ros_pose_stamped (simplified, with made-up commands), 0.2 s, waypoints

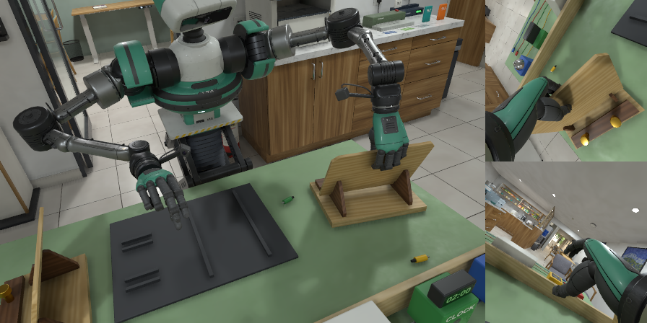R 619 -230 211, 79 6 -61, 61 5 79, 75, tips 15 2 125, 24 92 125, 6 92 126, -10 40 66, -21 39 59. L 592 291 164, -34 18 -92, -87 30 38, 3, tips 15 -46 123, 21 -65 125, 4 -64 125, -13 -63 121, -28 -62 109. Base. Camera 1137 -276 665, -78 29 -55, 40 91 -8
right_pose: {position: {x: 0.6186, y: -0.2297, z: 0.2113}, orientation: {x: 0.609, y: 0.660, z: 0.322, w: 0.299}}
right_gripper: {position: 0.0753}
right_thumb: {thumb_x: 0.0148, thumb_y: 0.0015, thumb_z: 0.1245}
right_index: {index_x: 0.0241, index_y: 0.0919, index_z: 0.1251}
right_middle: {middle_x: 0.0059, middle_y: 0.0917, middle_z: 0.1255}
right_ring: {ring_x: -0.0101, ring_y: 0.0404, ring_z: 0.0660}
right_little: {little_x: -0.0213, little_y: 0.0393, little_z: 0.0593}
left_pose: {position: {x: 0.5925, y: 0.2912, z: 0.1644}, orientation: {x: 0.566, y: -0.800, z: -0.177, w: 0.090}}
left_gripper: {position: 0.0030}
left_thumb: {thumb_x: 0.0154, thumb_y: -0.0464, thumb_z: 0.1229}
left_index: {index_x: 0.0206, index_y: -0.0646, index_z: 0.1252}
left_middle: {middle_x: 0.0040, middle_y: -0.0641, middle_z: 0.1250}
left_ring: {ring_x: -0.0130, ring_y: -0.0631, ring_z: 0.1208}
left_little: {little_x: -0.0275, little_y: -0.0618, little_z: 0.1094}
base: {forward: 0.0000, left: 0.0000, turn_left: 0.000}

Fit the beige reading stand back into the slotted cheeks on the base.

right_pose: {position: {x: 0.6188, y: -0.2297, z: 0.2114}, orientation: {x: 0.607, y: 0.664, z: 0.320, w: 0.296}}
right_gripper: {position: 0.0741}
right_thumb: {thumb_x: 0.0151, thumb_y: 0.0019, thumb_z: 0.1241}
right_index: {index_x: 0.0237, index_y: 0.0913, index_z: 0.1258}
right_middle: {middle_x: 0.0058, middle_y: 0.0919, middle_z: 0.1256}
right_ring: {ring_x: -0.0102, ring_y: 0.0405, ring_z: 0.0662}
right_little: {little_x: -0.0210, little_y: 0.0393, little_z: 0.0593}
left_pose: {position: {x: 0.5925, y: 0.2912, z: 0.1624}, orientation: {x: 0.567, y: -0.800, z: -0.174, w: 0.088}}
left_gripper: {position: 0.0000}
left_thumb: {thumb_x: 0.0154, thumb_y: -0.0625, thumb_z: 0.1148}
left_index: {index_x: 0.0202, index_y: -0.0541, index_z: 0.1220}
left_middle: {middle_x: 0.0039, middle_y: -0.0601, middle_z: 0.1228}
left_ring: {ring_x: -0.0128, ring_y: -0.0617, ring_z: 0.1205}
left_little: {little_x: -0.0274, little_y: -0.0618, little_z: 0.1093}
base: {forward: -0.0001, left: 0.0001, turn_left: 0.000}
